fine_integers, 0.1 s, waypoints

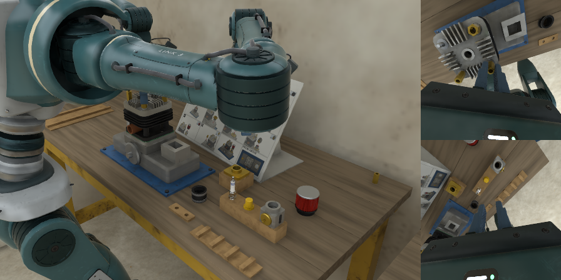R 323 -331 263, 1 0 -100, -60 -80 0, 22. L 314 32 226, 0 0 -100, -55 -84 0, 13. Base. Camera -237 -821 619, 61 65 -46, 73 -69 0
32270,-33071,26310,29802,-9929,149,2182,31356,3233,22617,-30081,9013,-15,1322,0,0,0

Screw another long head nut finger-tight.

32231,-33102,26268,29782,-9890,128,2247,31149,3108,22699,-24974,19184,31,23,-1,2,0
